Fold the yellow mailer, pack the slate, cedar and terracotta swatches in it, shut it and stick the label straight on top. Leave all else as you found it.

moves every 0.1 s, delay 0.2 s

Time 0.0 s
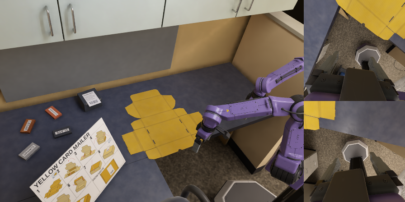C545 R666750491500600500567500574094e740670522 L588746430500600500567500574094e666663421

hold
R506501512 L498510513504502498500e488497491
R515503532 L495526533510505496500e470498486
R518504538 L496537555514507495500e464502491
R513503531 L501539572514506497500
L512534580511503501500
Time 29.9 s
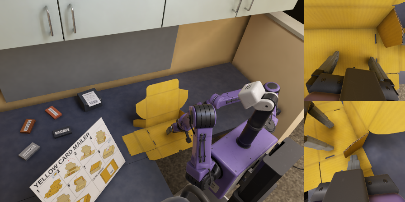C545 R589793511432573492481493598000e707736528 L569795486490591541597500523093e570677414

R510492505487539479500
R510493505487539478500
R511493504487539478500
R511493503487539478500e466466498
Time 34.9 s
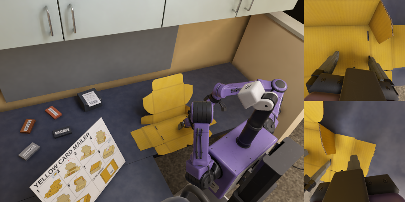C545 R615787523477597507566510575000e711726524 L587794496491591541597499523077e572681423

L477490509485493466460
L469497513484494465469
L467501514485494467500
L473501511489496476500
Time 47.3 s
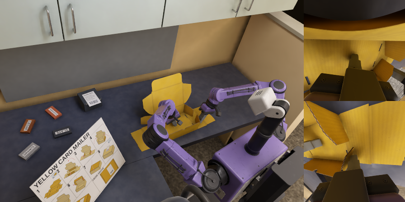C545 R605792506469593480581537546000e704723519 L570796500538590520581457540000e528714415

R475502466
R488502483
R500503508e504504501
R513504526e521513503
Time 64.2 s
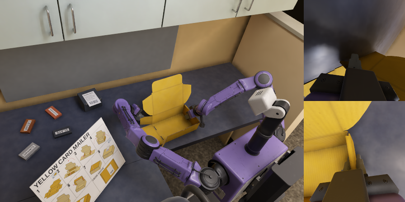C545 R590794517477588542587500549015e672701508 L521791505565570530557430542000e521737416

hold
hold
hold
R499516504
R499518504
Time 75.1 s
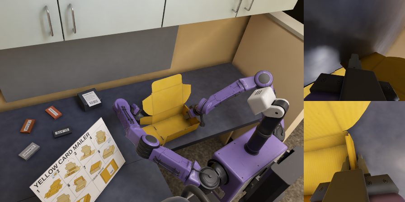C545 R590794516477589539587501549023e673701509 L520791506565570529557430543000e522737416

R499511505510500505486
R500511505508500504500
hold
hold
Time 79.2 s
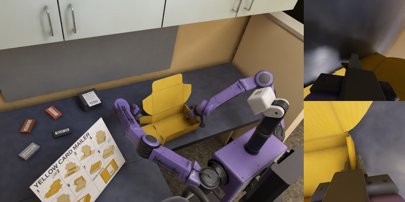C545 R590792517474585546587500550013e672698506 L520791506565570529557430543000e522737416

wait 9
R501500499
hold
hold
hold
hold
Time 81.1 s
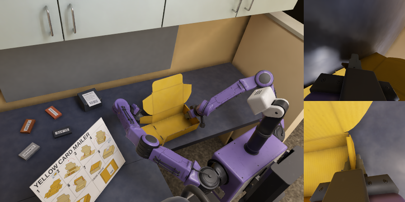C545 R590792517474585546587500550013e672698506 L520792506565570529557430543000e522737416

R500507501503500502500
R500509501
R500511501505500503500
R501512502
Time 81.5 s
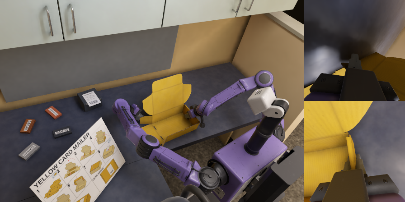C545 R590792517474585545587500550013e672698507 L520792506565570529557430542000e522737416

R501511501
hold
hold
hold
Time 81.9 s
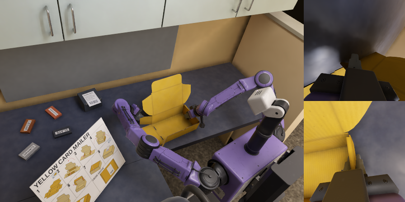C545 R589793517473585545587501550013e672699507 L520792506565570530557430542000e522737416

R502513501
R502515501
R502516501
hold
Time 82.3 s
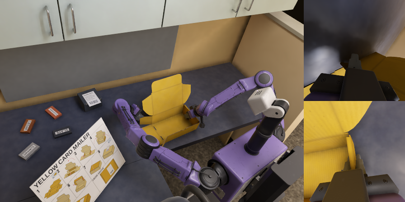C545 R589793517473585546587501550013e672699507 L520792506565570529557430542000e522737416

hold
hold
hold
hold
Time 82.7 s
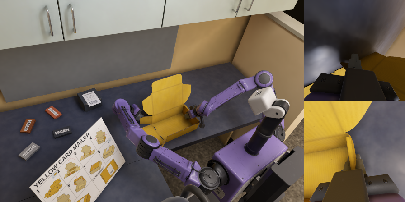C545 R589793517473585546587501550013e672699507 L520791506565570530557430542000e522737416

hold
hold
hold
R501516502
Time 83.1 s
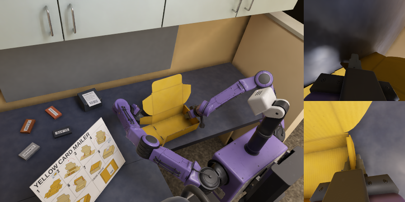C545 R589793517473585546587501550013e672699507 L520791506565570530557430542000e522737416

R501517503504500502506
hold
hold
hold
hold
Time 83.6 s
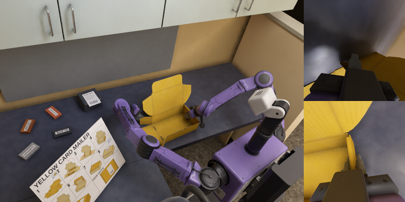C545 R589793517473585546587501550014e671699507 L520791506565570530557430542000e522737416

hold
hold
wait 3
R500514504 L496502487502499501500
R500511504 L495502472504499503500
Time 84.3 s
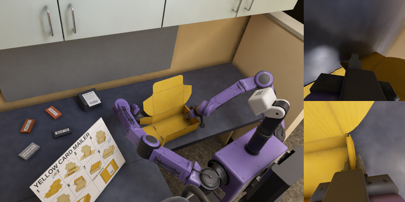C545 R589793517473585545587501550014e672699507 L520791506565570530557430542000e522737416

R500509505 L501503460507499505500
R500507505505500501490 L511502457509499506500
R500506505 L525503462511500506500
L535502469511500506500
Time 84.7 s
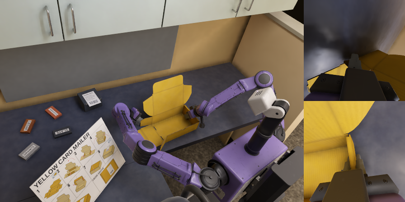C545 R589793517473585545586501550014e672699507 L519792498562571534559430540000e518734407

L543502480512501507500
L548501492511501507500e498499465
L549501506509501505500
L545501519506501503500
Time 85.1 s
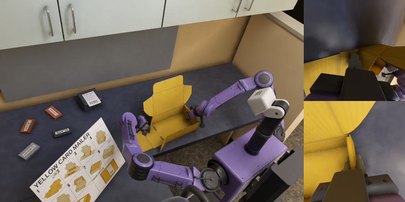C545 R589793517473585545586501551013e672699507 L529792488557571543564430532000e514731388

L536502532
L526502537
L512503520
L500504495
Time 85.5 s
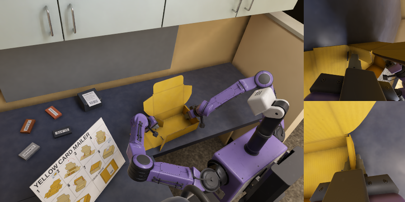C545 R590793517473585545587500550013e672699507 L542792493554570547567430526000e514730386

L486504476
L474504469
L465504475497500498500
L461501482492500497500
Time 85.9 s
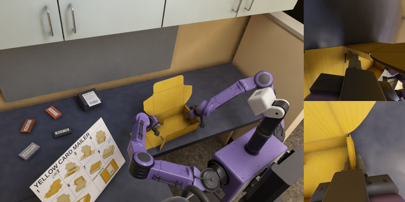C545 R590793518474585545587500550013e671699507 L542793493554569547567430526000e514730388

L472484480485500503500e502488499
L488464474478500510500
L508451466473500518500
L523449461471500521500
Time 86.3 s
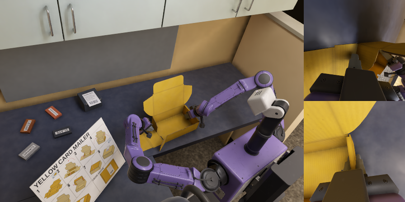C545 R590793517474585545587500550013e672699507 L532792486555573541566432532000e514730384

L537457458471500522500
L547467455473500520500e523450498
L555480452479500516500e520461491
L558492451486500511500e515475484
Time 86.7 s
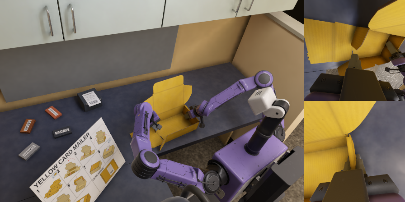C545 R590793517473585545587500550013e671699507 L539777474538591518578458547000e518716382

L554508455492500506500e508488479
L546523462e501500482
L530542472498500500500e494511489
L513553482500500497500e489521494
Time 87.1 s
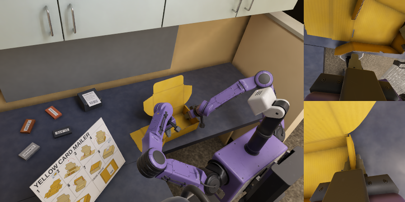C545 R590793517473585545587500550013e671699507 L555774460526596505582475552000e523706378

L489549488502499491500e485535484
L470536492504498486500e485543474
L469520494504498487500
L478510497
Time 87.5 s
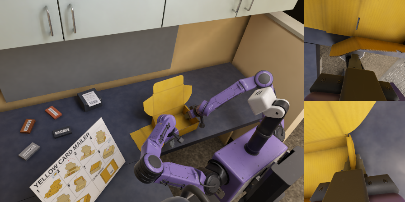C545 R590793517473585545587500550013e671698507 L559788454530595505580472552000e520711375

hold
hold
hold
hold
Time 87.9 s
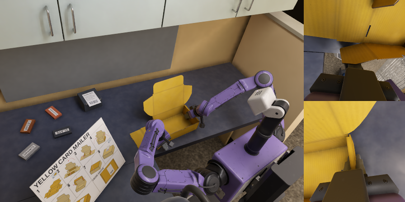C545 R590793517473585545586500550013e672699507 L552791453539592509577463553000e517720368

hold
hold
L500500501
L500499501
hold
L500499501
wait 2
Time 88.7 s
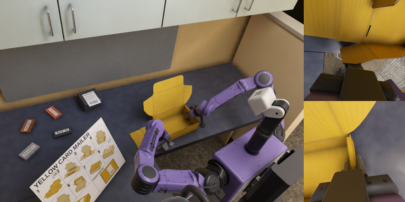C545 R590793517473585545586500550013e672699507 L552791453539592509576463553000e517720368

hold
L485501505501500501500
L472501511503500502500
L464502522505500503500
L465502533507500504500
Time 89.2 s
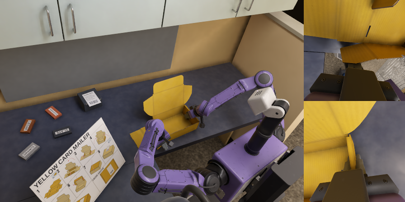C545 R590793517473585545586500550013e672699507 L552791453539592509577463553000e517720368

L475502542508500505500
L486501548508500506500e499492535
L501501549e500491540
L513501547504500503500
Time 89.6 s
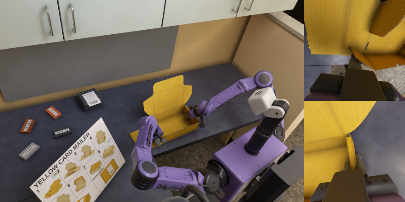C545 R590793518474585545587500550013e672699507 L541791462535592515578462550000e517719372

L526502541
L535502532
L543502518
L542502507
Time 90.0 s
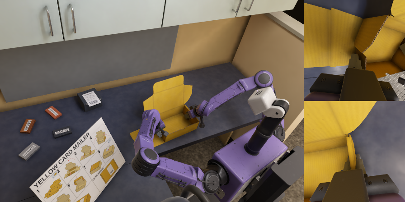C545 R590793518474585546587500550013e671698507 L545792476532593519579463548000e518716385

L521502503
L493503503e498506499
L470504499
L460505492
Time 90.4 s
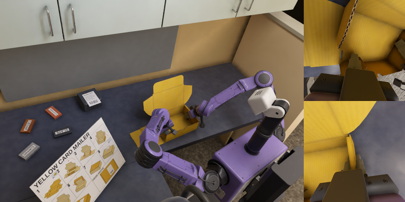C545 R590793518473585545587500550013e671698507 L556792478531593519580463548000e520712391

L461504480
L464502473499500501500
L460496474495501506500
L452489479491502512500e502494489
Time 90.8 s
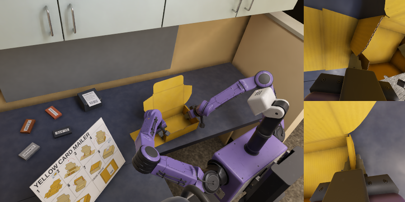C545 R590793518473585545586500550013e672699507 L546793477532593520579462548000e518716387

L443486483488503517500
L438488483487503519500
L436493480488503519500
L436498478488502518500
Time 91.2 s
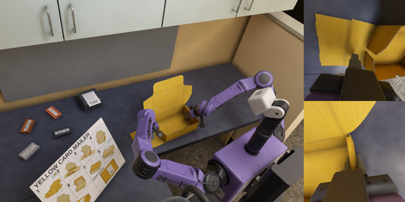C545 R590793518473585545586500550013e672699507 L531790469522597512584475549000e518715381

L438503478489502516500e502496502
L444507480490502514500e500500503
L459507486492502511500e499502503
L476505492495501507500e500500502
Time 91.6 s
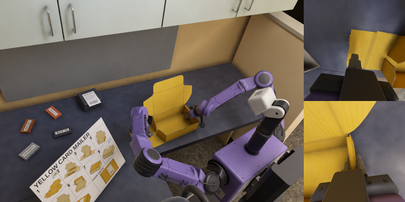C545 R590793518473585545586500550013e672699507 L512789463504600501587496548000e519712382

hold
hold
hold
hold
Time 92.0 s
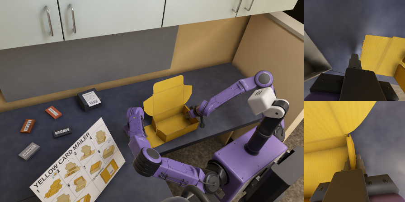C545 R590793518473585545586500550013e672699507 L504791460497600496588505547000e519713383

R500507504 L500509502500501500500
R500508504 L501516503
L502520504
L504518505
L505512505
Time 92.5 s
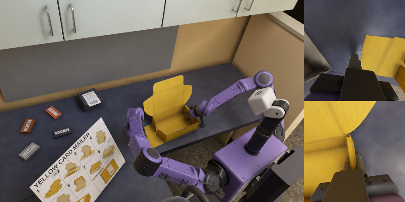C545 R590793518473585545586500550013e672699507 L504792460496600496588505547000e519713383

R500508503 L507508506
R499508503 L507504506
L508503506
R498508503 L508502506
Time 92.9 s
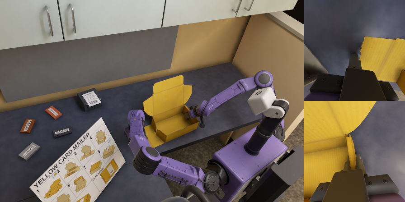C545 R590793518473585545586500550013e672699507 L505797461496600496588505546000e519714385

R498508502 L507502505
hold
L505502504
hold
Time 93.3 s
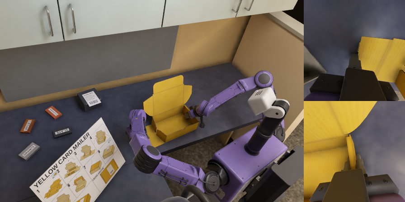C545 R589793517474585545586500550013e671699507 L507797462495600496588506547000e519713386

L505502504
hold
hold
L504500504502501499500
L504498504504501500500
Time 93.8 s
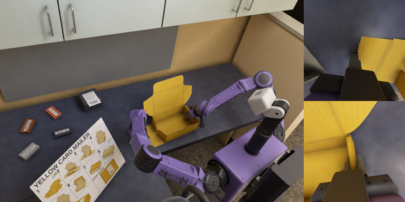C545 R589793517474585545586500550013e671699507 L507797462495600495588507547000e519713387

L504497504509501503500e497505480
L504496504513500505500
L505495503514496505500
L505495503513492502500
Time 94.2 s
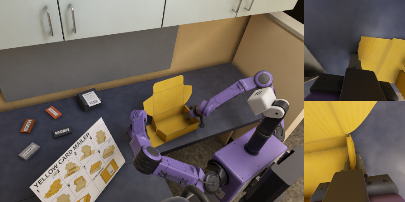C545 R589793517474585545586500550013e671699507 L507796462492600499588507547000e519713385

L506493503511493498500
L506491504510496494500
L506489505510500491500
L507487505511502489500
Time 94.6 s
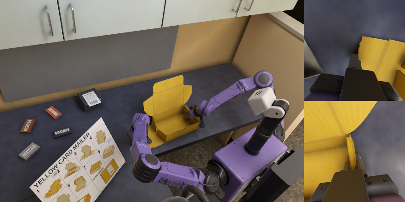C545 R589793517474585545586500550013e671698507 L507795462488599511585504553000e518714377

L508486506512503486500
L509485507512505484500
L512484510511506482500
L516483512510507480500
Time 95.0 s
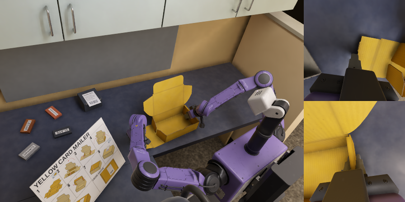C545 R589793517474585545586500550013e671698507 L508791462499598521585490551000e518718371

L523483516509506478500
L530484520506505477500
L537489524501503482500e498496520
L539497525495501489500e499489530
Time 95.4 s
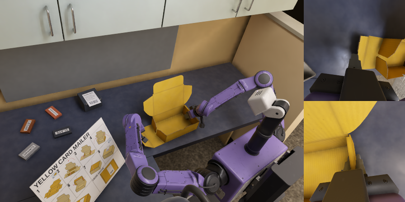C545 R589793517474585545586500550013e671698507 L512784465520593530584468544000e517721367

L527509518490500497500
L514524509487500502500
L502534502486500507500
L495536498486500512500
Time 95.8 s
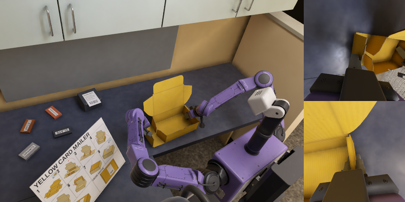C545 R589793517473585545586500551013e671698507 L522783471531591527581460544000e517719374

L494532497487499514500
L495526497488499515500
L497519499489500516500
L499514501490500516500e509486524
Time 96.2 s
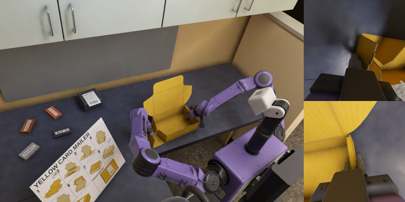C545 R589793517473585545586500551013e671698507 L522793471520597512584477549000e518715384

L500508502492500514500
L502503503494500510500
L504502504496500506500
L505501504
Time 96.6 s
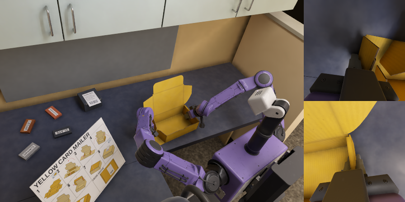C545 R589793517473585545586500551013e671698507 L522797470504600502586495551000e521711391

L504501504
hold
hold
hold
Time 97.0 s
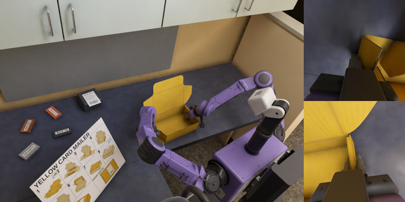C545 R589793517473585545586500551013e671698507 L522797471500600500586501551000e522709394

L503500503
L503498503
L503496503501500498500
L503493503502500497500
L503489503504500493500
